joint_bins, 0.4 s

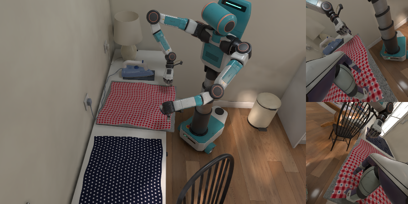R joints -62 136 8 140 -17 -36 120, 301 -172 82, -8 5 -100, 81 58 -4, 27, tips 17 5 122, 21 59 122, 7 36 87, -9 32 82, -19 33 74. L joints 62 9 -51 44 81 -98 -103, 557 46 83, 1 1 -100, 64 77 1, 27, tips 17 -5 122, 21 -59 122, 7 -36 87, -9 -31 79, -19 -32 72. Torso joints 460. Camera 1374 751 1309, -48 -51 -71, -74 67 2

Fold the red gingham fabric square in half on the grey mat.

133 124 129 126 121 152 128 76 128 128 128 128 128 128 128 128 128 128 128 128 128 128 128 128 133 130 135 129 124 131 75 128 128 128 128 128 128 128 128 128 128 128 128 128 128 128 128
